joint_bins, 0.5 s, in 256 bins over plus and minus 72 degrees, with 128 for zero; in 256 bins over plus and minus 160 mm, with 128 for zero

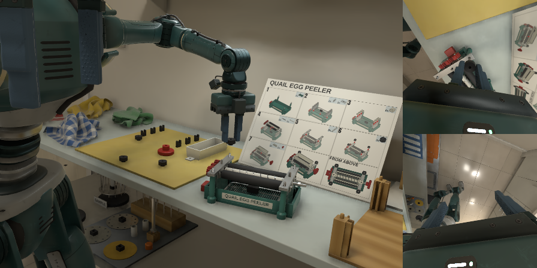R joints 12 115 13 117 -56 99 -150, 303 -373 1243, 0 0 -100, 0 -100 0, 110. L joints 92 69 -103 111 86 -80 163, 411 331 991, 0 1 -100, 86 51 1, 26. Torso joints 479. Base. Camera 481 -707 1304, -14 95 -28, 99 16 4

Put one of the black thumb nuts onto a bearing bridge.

128 128 128 128 128 128 128 255 121 127 126 126 123 136 129 1 128 128 128 128
